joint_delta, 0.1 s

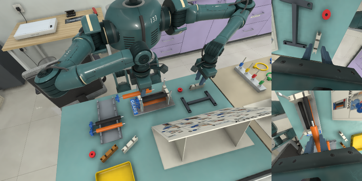R joints 95 32 -81 120 -81 98 2, 350 -84 177, 0 -1 -100, 100 -7 0, 19. L joints 100 72 -110 134 -96 80 -32, 319 266 67, 0 0 -100, -100 7 0, 30. Torso joints 383. Base. Camera 690 -193 661, -59 14 -80, 32 95 -7

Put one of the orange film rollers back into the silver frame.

R507404494489503483582496 L499500499500498498500500 T501 B500500500
